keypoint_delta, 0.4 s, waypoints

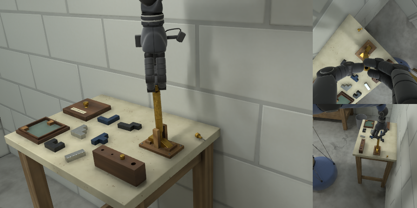R -20 312 832, -1 100 0, 1 0 -100, 2, tips 0 -13 158, 15 5 157, -15 18 161. Camera 509, -3 40 92, 100 7 0

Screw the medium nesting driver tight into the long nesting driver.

R502501500513501490487501509t500510494i500497499m500485492
